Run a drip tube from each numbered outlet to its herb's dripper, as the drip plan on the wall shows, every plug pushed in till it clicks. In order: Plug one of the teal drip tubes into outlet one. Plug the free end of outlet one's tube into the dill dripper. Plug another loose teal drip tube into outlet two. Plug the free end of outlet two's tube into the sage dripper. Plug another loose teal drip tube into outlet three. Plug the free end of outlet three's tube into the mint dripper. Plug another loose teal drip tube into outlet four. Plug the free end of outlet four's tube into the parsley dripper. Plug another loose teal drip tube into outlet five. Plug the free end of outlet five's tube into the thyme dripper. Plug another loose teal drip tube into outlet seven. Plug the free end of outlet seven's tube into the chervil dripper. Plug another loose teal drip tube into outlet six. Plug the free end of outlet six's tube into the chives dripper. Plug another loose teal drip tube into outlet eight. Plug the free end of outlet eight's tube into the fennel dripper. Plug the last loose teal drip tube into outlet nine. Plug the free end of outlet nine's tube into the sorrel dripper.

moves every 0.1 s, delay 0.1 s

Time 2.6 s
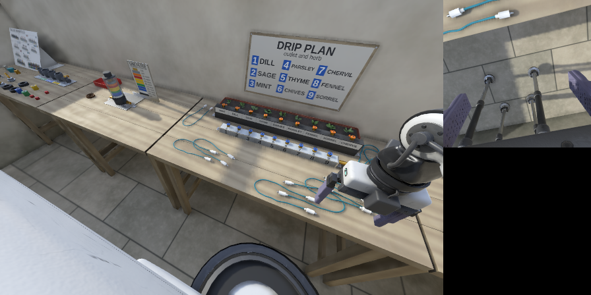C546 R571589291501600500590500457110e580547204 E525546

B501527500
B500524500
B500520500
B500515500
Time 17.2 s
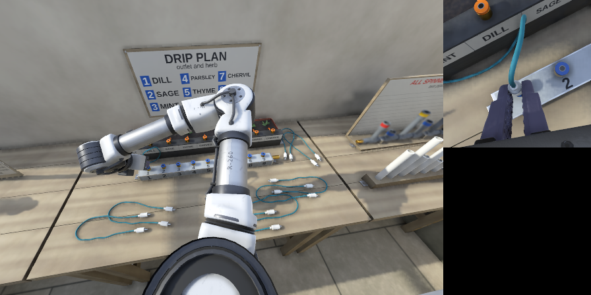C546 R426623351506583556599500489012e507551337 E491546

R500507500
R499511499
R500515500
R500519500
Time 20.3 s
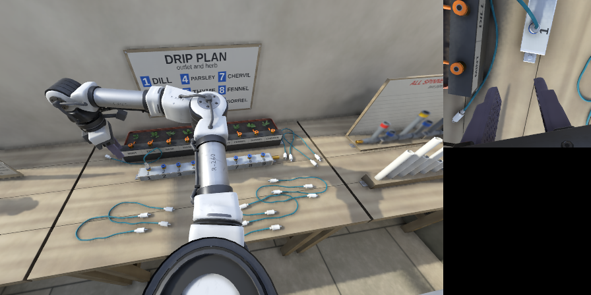C546 R407607354507600504546500411045e491556339 E491546

R477499510496538519527
R476500510499538520500
R476501510501538520500
R476502510504538520500e515509501
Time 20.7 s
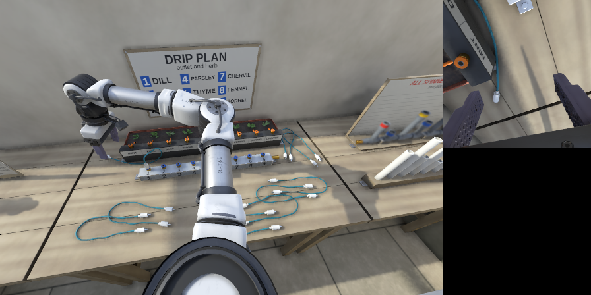C546 R397607358478598503491501400080e496561340 E491546

R476503511507538519500e509505500
R475505511509538518500e500501500
R474507511512539517500e486498500
R472510511514539515500e471501500
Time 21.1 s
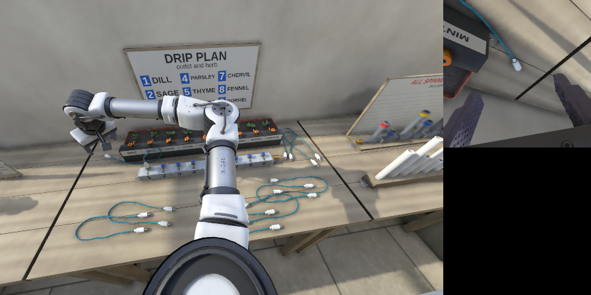C546 R386608362461587530439501420080e499563340 E491546

R472514511515537513500
R476516510512527509500
R481515508508517505500
R490510505504509502500
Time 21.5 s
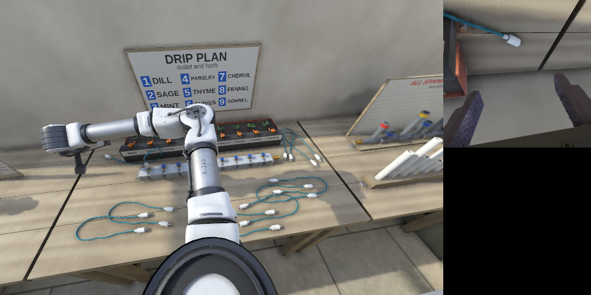C546 R376614367469573561411500455080e484565340 E491546

R497504501502503500500
hold
hold
R507494489497500499500
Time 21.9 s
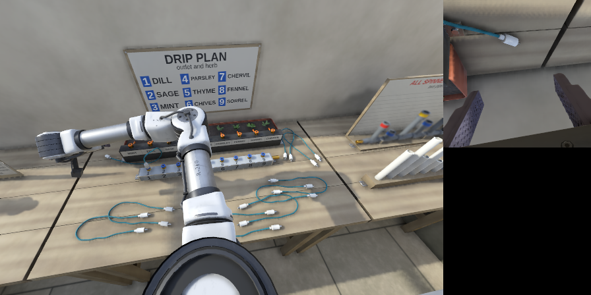C546 R374615368471570565408500460080e479566339 E491546

R514487477493500497500
R521480466488500495500
R526477459484500493500
R529476456482499491500
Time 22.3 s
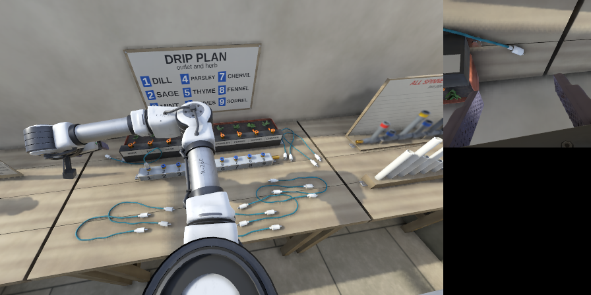C546 R380609357475579556408499460080e482563339 E491546

R529476454481499491500
R529475454481500491500
R528476455482500491500
R523480463486500493500
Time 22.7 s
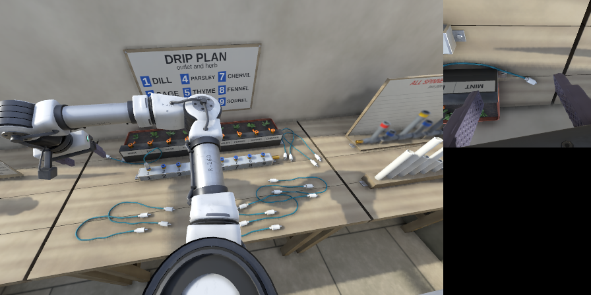C546 R392599338485593532408500460080e487558339 E491546

R517485474491500496500e506488498
R509492486495500498500e505489498
hold
hold
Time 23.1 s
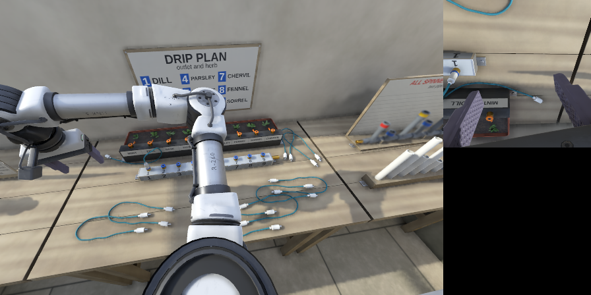C546 R398594328490597522408500460080e489553338 E491546

R500500500
hold
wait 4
B500502500
B501509500
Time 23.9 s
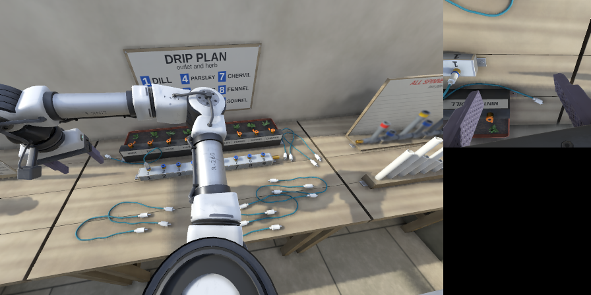C546 R398594328490597521408500460080e489553338 E491546

B502519500
B504528500
B505533500
B505533499
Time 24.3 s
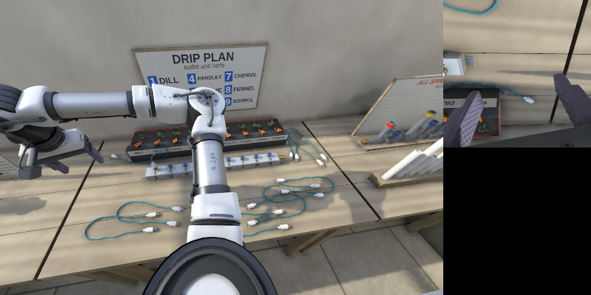C546 R398594328490597521409500460080e491553338 E491546

B504530499
B503523500
B502514500
hold
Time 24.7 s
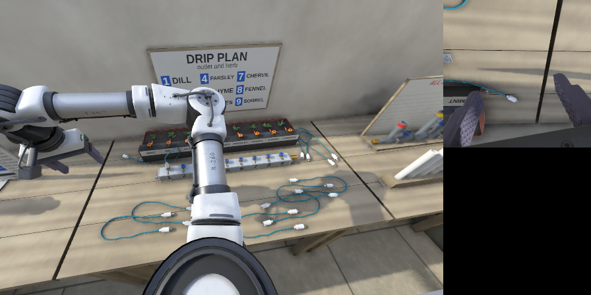C546 R399594328490597521409500460080e490553338 E491546

hold
hold
hold
hold
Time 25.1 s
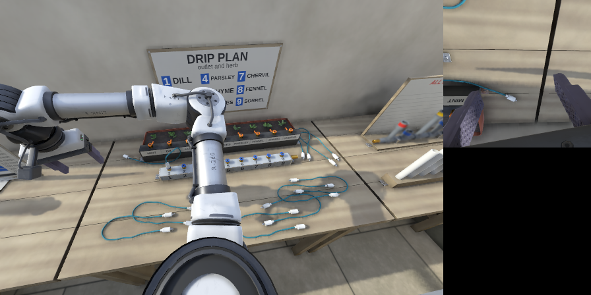C546 R398594328490597521408500460080e489553338 E491546

R500500499
hold
hold
hold
R499507511499496500460
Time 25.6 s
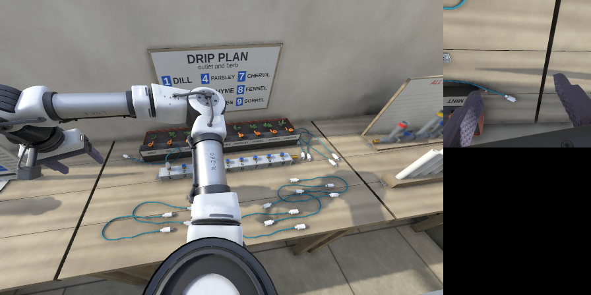C546 R398594328490597521408500460080e489553338 E491546

R497515523498492499500
R495521535496487498500
R494522542495483497500
R493523547494479496500
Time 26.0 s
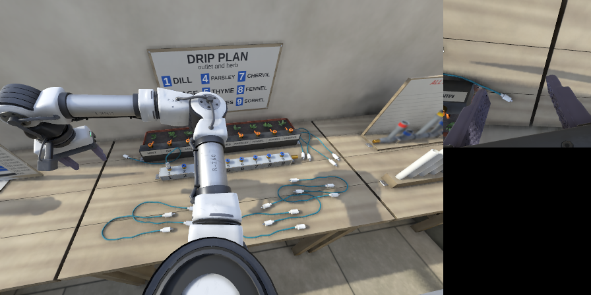C546 R397599336490598517414500450057e490558339 E491546

R493523547494477495500
R493524547495477495500
R492524547496478495500
R493527546497479495500
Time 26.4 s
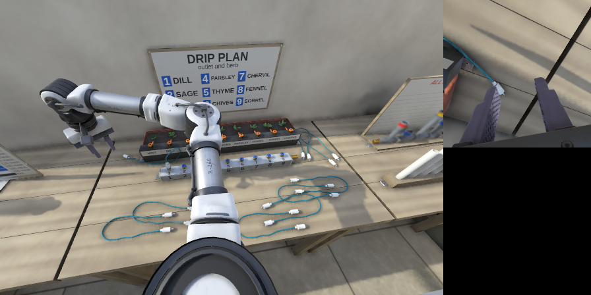C546 R395608354493600507431500428040e485565340 E491546

R493528542497481496500
R495527529498487497500
R497524515500494498500
R499514506501498500500
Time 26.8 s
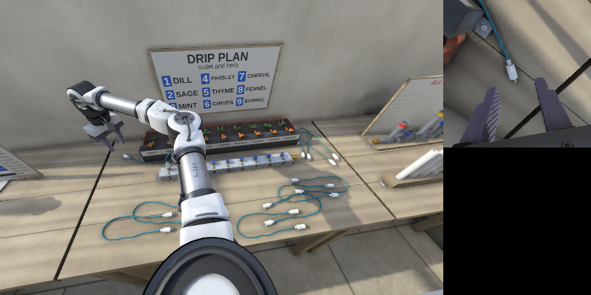C546 R392621374500600499456499410040e474570338 E491546

hold
hold
hold
R500510501500500500486
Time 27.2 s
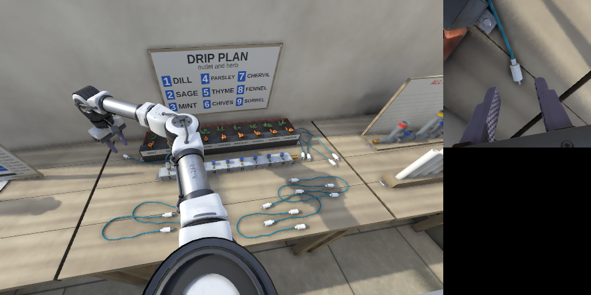C546 R392624375500600500457500410040e473571338 E491546

R500520501
R500525501
R500523501
R500523501500501500500
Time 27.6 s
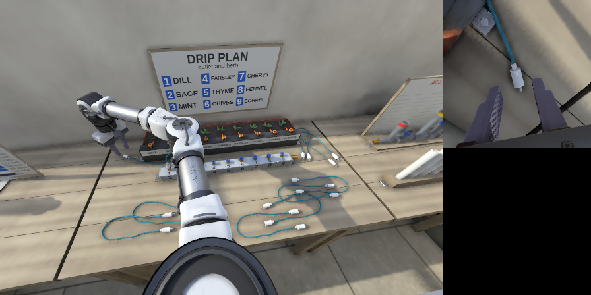C546 R392631376500600500457500410027e473574338 E491546

R500522501
R500514500
R500505499
hold
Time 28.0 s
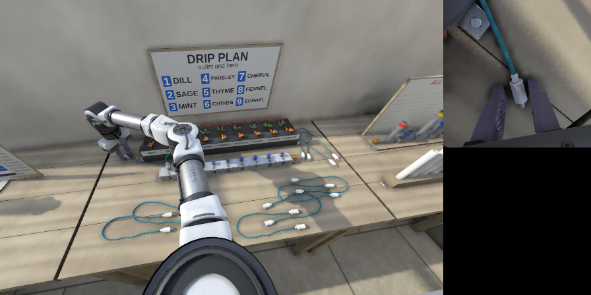C546 R392640376500600500457500410026e473579337 E491546

R500500500500500500474
hold
hold
hold
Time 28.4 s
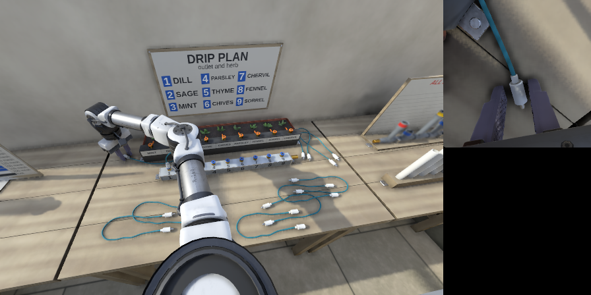C546 R392640376500600500457500410025e473579338 E491546

hold
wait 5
R500500501
hold
hold
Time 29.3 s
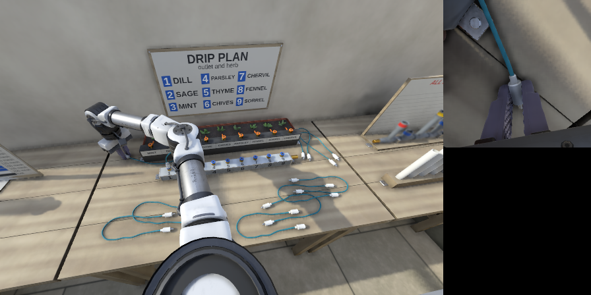C546 R392640376500600500457500410012e473579338 E491546

hold
R502495488500499500500
R504490475500495500500
R506488468500482500500
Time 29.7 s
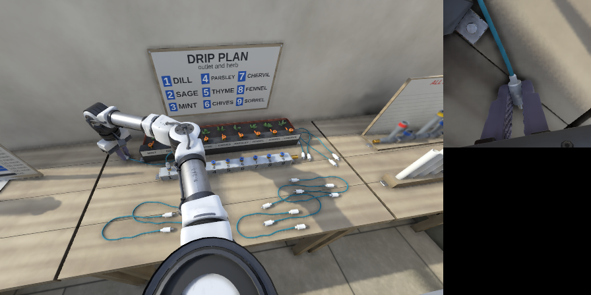C546 R393638373500600500458500409012e474578338 E491546

R506490466500469500500e518500503
R506493468500463500500
R505496471500462500500
R505499473499461499500
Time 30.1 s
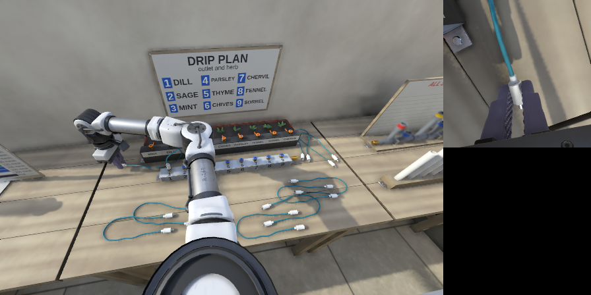C546 R395636359499600501501501400012e482579340 E491546

R504500473499461500500
R504500474499462500500
R505500475500462500500
R505501474500461500500
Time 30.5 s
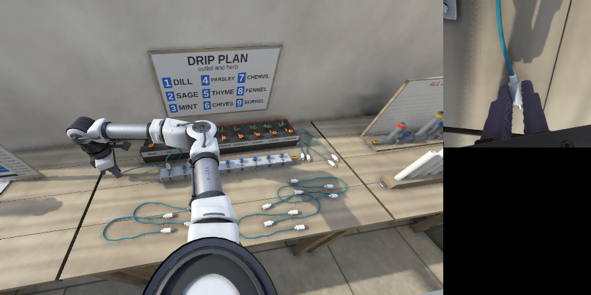C546 R396636347500600500555500417012e485578340 E491546

R505502473500461500500
R505504471499462500500
R505506470499464500500
R504509472500473500500e501508500
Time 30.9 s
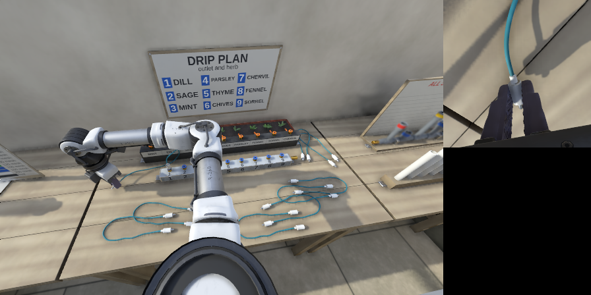C546 R399637335500600500592500460012e488578340 E491546

R503510478500483500500
R502508487
R501504496500498500520
hold
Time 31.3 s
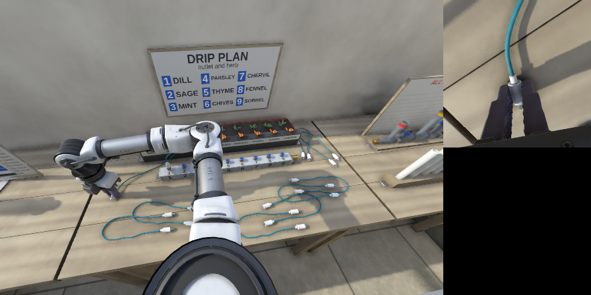C546 R400639327500600500598500481012e488579340 E491546

hold
hold
hold
hold
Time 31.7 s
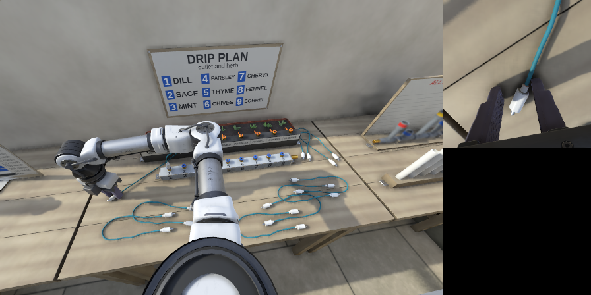C546 R400639327500600501598500481032e488580340 E491546

hold
hold
R500489499497502501500
R500478499492505502500
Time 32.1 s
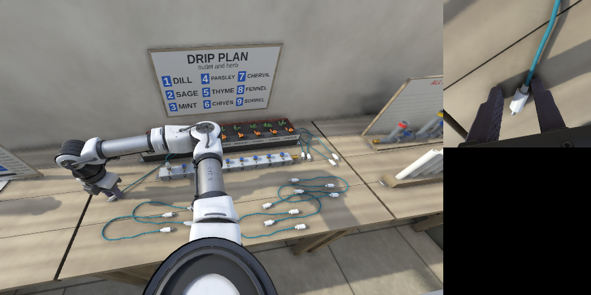C546 R400639327500600500598500481032e488579340 E491546

R500479500481512505500
R499487500471519509500
R499491500467522513500
R499491499467523516500
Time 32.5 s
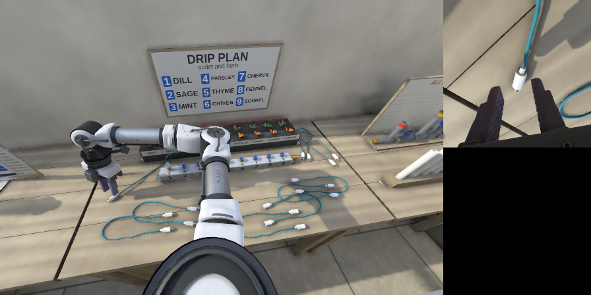C546 R400631327487595470592501461032e494584340 E491546

R499491498468522519500
R499492498471521520500
R498493496479517516500
R498495493487511511500
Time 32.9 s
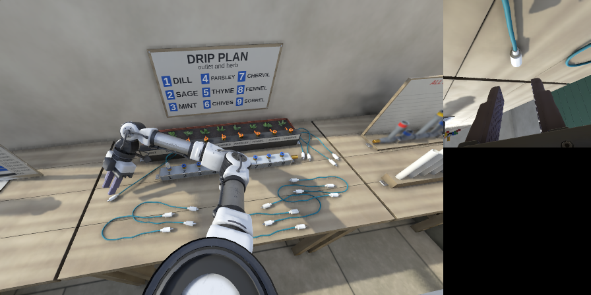C546 R399628326450566444575500433032e510605334 E491546

R498497494494505506500
hold
hold
hold
R501510500
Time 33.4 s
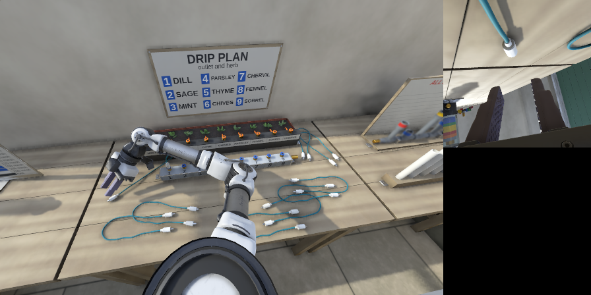C546 R398626324441557443570500428032e515614330 E491546

R502521500
R502525501
R501523501
R500517500
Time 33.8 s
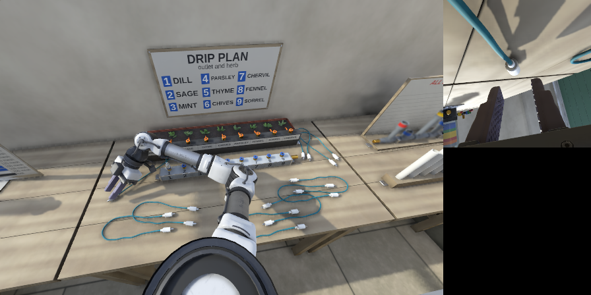C546 R399633325441557443570500429032e516617328 E491546

R500512500
hold
R499503499
R499502499500500500468
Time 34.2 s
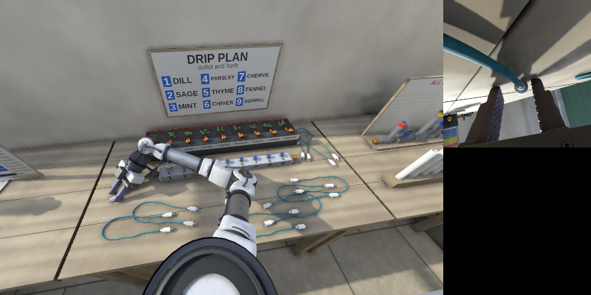C546 R399638325441557443570501429032e516619327 E491546

hold
hold
hold
hold
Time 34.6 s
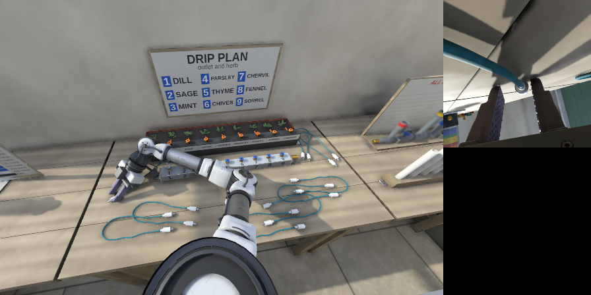C546 R399638325441557443570501428024e516619327 E491546

hold
hold
hold
R502488501501499497500
R504473504504497495500
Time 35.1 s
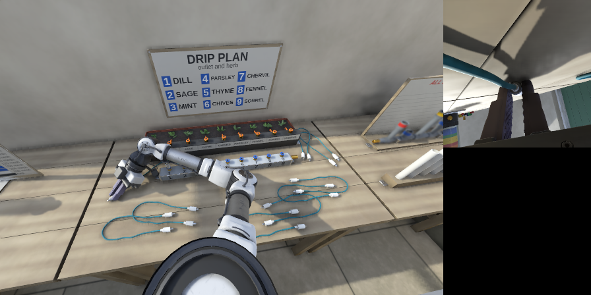C546 R399638325441557443570501428012e516619327 E491546

R511459512510494491500
R518454520516490486500
R523453526522487482500
R526456530525486481500
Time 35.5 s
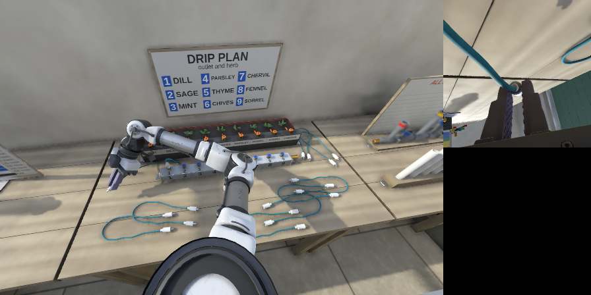C546 R404623330454572448576500435012e513602335 E491546

R530461534529485481500
R533467539532484482500
R537476543534483483500e505433496
R540486546535483484500e515441491
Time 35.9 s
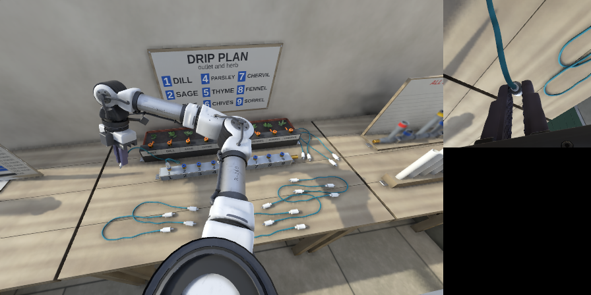C546 R416607344487596477588501453012e509572340 E491546

R543494549535484487500e525461489
R543500550535484490500
R542504550532486493500
R538506545527488495500
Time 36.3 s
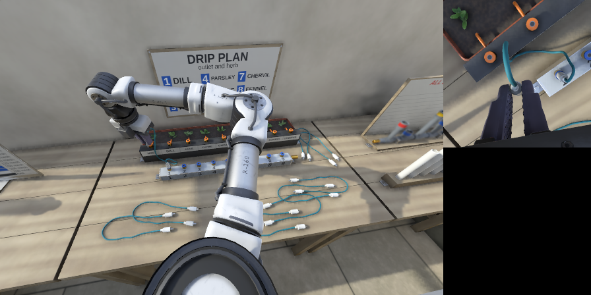C546 R434603364506596527597500476012e519554336 E491546

R523515528518492497500
R508522510510496499500
R500517501504498500500
hold
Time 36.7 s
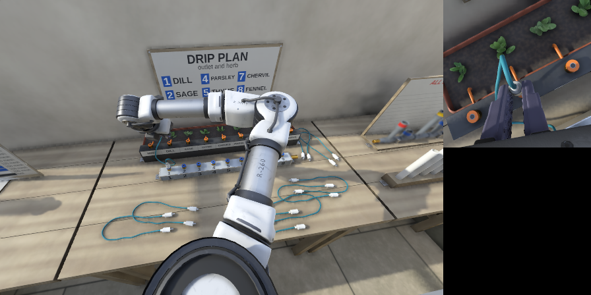C546 R445609377506584554599500489012e529553332 E491546

R500501500500500500500
R500500500
hold
hold
hold
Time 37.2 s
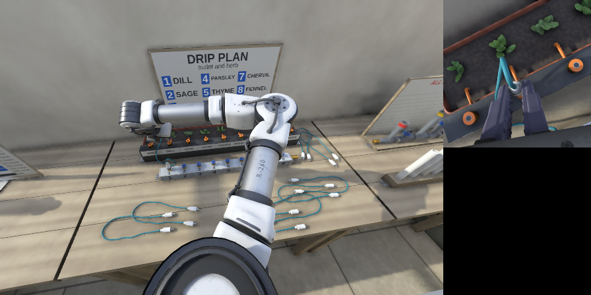C546 R445610377505583555600500490012e530554332 E491546

hold
R501503499
R502506498
R502507498
R501508499
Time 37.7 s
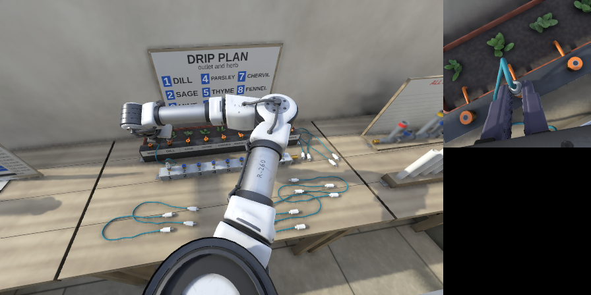C546 R445612376505583555600500490012e530554332 E491546

R500511500
R500515500
R500520500
R500524500
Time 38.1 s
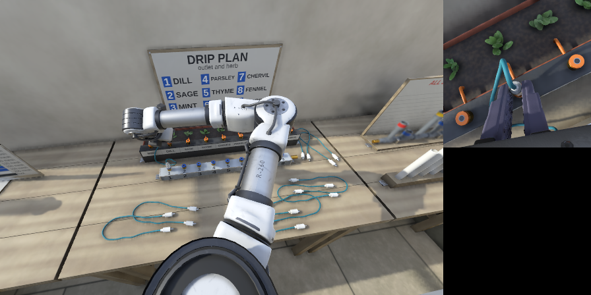C546 R445614377505582557599501490012e530556333 E491546

R501524500
R501519500
R501510500
R501501500
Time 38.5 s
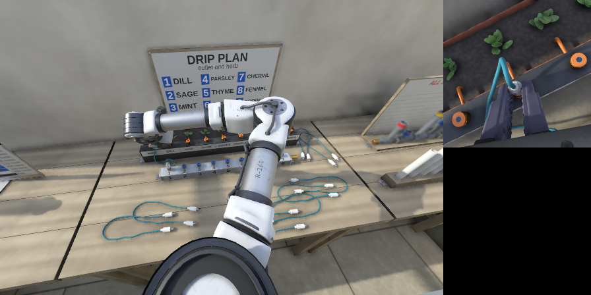C546 R445615377505581558600500490012e529556333 E491546

R501500500
R500499500e500505501
Re500504501
hold
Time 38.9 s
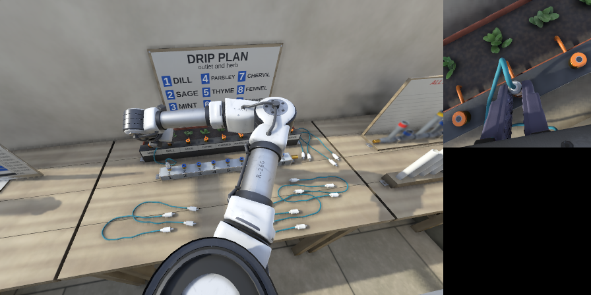C546 R445615376505583555600500490012e530556333 E491546

hold
hold
R501499500500500500518
hold
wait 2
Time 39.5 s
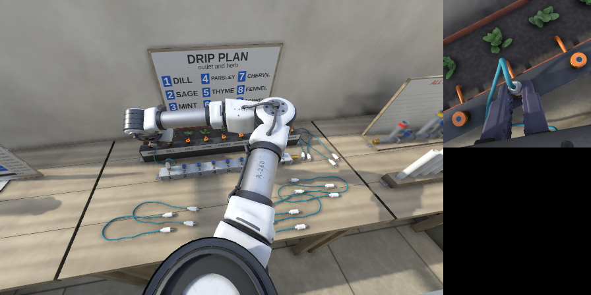C546 R445615376505583555600500490018e530556333 E491546

hold
hold
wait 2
R499489492
R498477483499500500500
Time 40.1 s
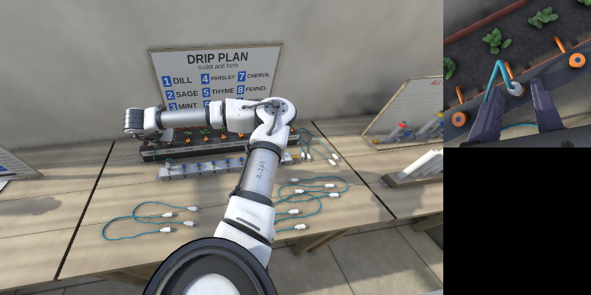C546 R445615376505583555600500490030e530556333 E491546

R499467471493501501500
R500465462485501501540
R500471452477501502540
R500480444471501503540
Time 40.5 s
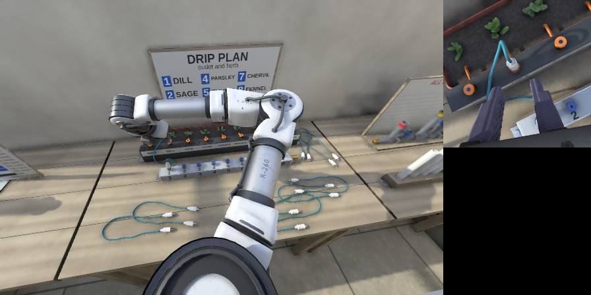C546 R445603365505588547599500489030e531550331 E491546

R500486439467502504540
R501488436465502504540e504504499
R501489435464502504540e506507499
R501489435464502505538e505518502
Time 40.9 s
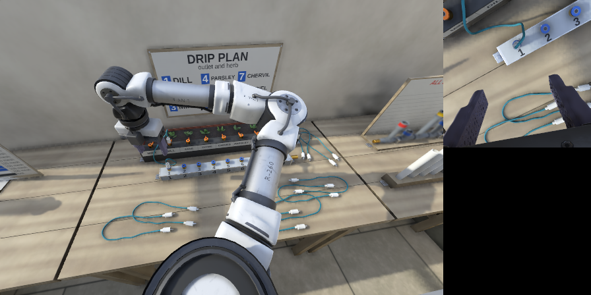C546 R445596340500600504599500487070e533551330 E491546

R500490437466502505500e507525503
R501490440470501504500e507525502
R501492450477501503500e506521501
R500494464485501502500
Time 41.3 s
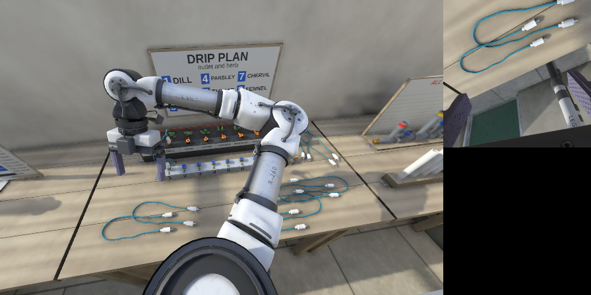C546 R445591313493590458599500484108e536559331 E491546

R500497481492501501500
hold
hold
hold
